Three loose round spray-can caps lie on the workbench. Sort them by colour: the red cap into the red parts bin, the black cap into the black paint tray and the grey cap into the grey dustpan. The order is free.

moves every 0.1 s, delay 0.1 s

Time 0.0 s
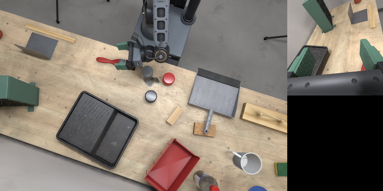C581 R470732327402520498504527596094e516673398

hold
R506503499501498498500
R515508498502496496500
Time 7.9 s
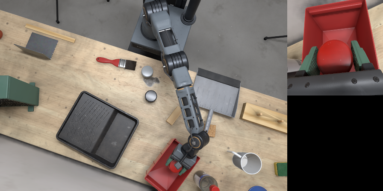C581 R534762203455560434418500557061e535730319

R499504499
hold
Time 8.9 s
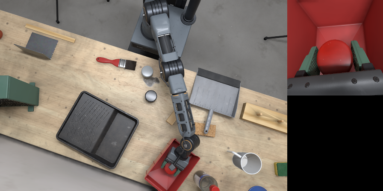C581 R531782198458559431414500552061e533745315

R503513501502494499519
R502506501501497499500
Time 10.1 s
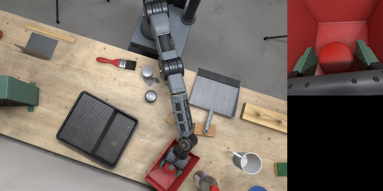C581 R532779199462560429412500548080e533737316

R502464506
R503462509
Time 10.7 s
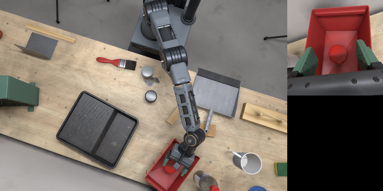C581 R534754206463560429411500546080e532712326

R497486536502497499500
R495495539502498499500
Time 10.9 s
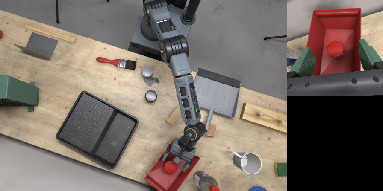C581 R533750214465561428410500544094e530702333

R491501543502498499500
R489506547503497499500
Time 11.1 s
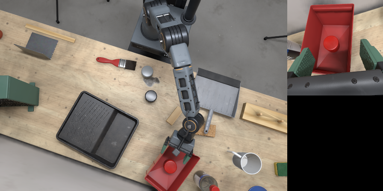C581 R532749223467562429409500542094e528693341

R487510548503497499500
R486512548503498499500
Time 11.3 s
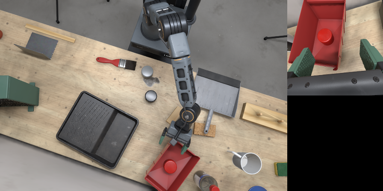C581 R530750234469563429408500540094e526687349

R486514548503499499500
R486516548503499499500
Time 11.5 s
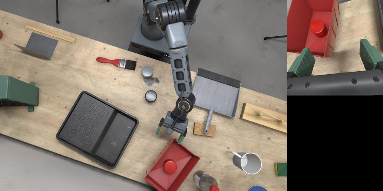C581 R527753245471565430408500538094e524682356

R485517548503499499500
R485517547503499499500
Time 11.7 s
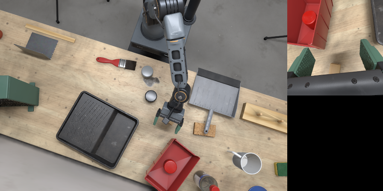C581 R524756255472566430407500537094e522679363

R485517547503500499500
R486517546503500499500
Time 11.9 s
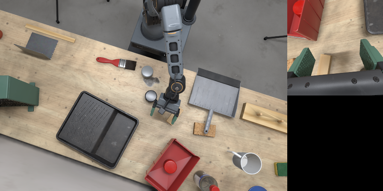C581 R521760266473568431407500537094e520676370

R486515543503500499500
R487514539503501499500
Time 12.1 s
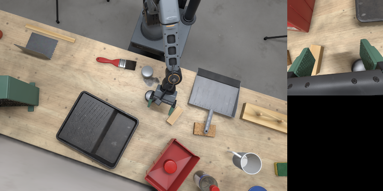C581 R519763274474569432407500536094e519675374

R489513534
R490511530502501500500
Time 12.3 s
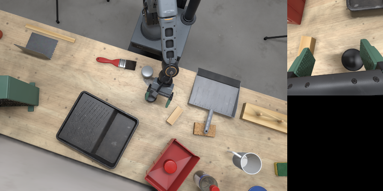C581 R515766285474571434407500537094e518674381

R491509526502501500500
R493508520502501499500
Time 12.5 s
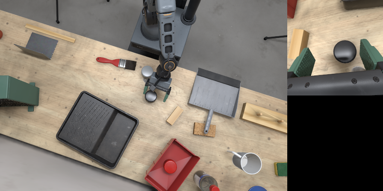C581 R513768292474571435407500537094e517673385

R497505511
hold
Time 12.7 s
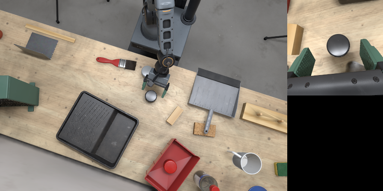C581 R512770295474572436407500538094e517673387

hold
hold
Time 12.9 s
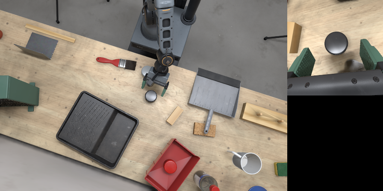C581 R512770296474573436407500538094e517673387

R498506496499499501500
R497514492499497501500
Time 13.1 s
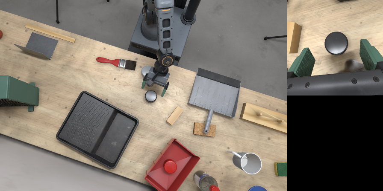C581 R512771295474572436407500537094e517673385

R496520491500497500500
R496522493501498500500
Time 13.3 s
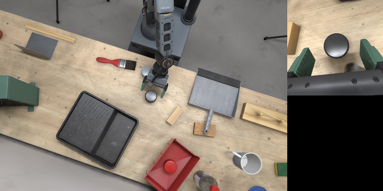C581 R511774293475572435406500535094e517674383

R496522492
R496521490500502500500
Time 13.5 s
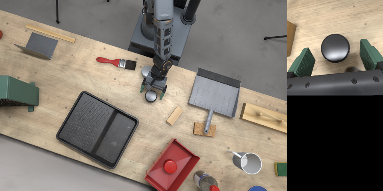C581 R510780291476572435406499534094e517675373

R497518491500503500500
R497513494500503500500
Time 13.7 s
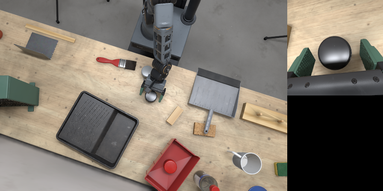C581 R509785289475573436407499537094e518677367

R498506497
hold
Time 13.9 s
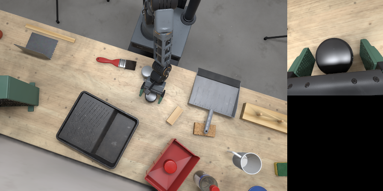C581 R509786288474573436408500538094e518678365

R500500500
R500500500500500500465
hold
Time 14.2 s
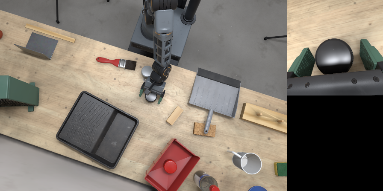C581 R509786288474573436407500538094e518678365

hold
hold
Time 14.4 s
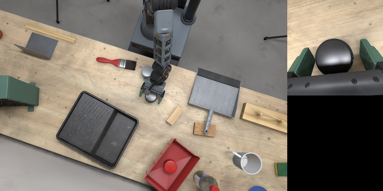C581 R509786288474572436408500538085e518678365

hold
hold
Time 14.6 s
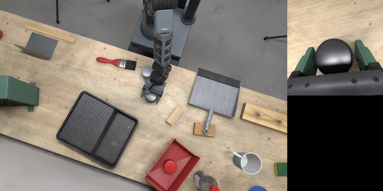C581 R509786288474573436408500538067e518678365

hold
hold
